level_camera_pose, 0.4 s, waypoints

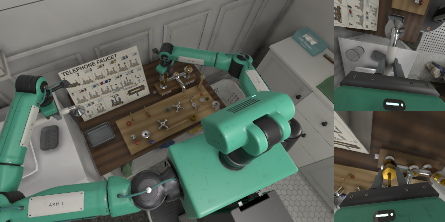R 50 1006 763, 0 100 0, 62 0 79, 35. L -405 799 387, 0 100 0, 49 0 -87, 23. Base. Camera 1141, 6 88 46, 100 -7 0
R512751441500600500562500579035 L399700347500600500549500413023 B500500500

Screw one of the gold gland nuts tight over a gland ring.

R513752441500600499600500498025 L399699347500600500549500413000
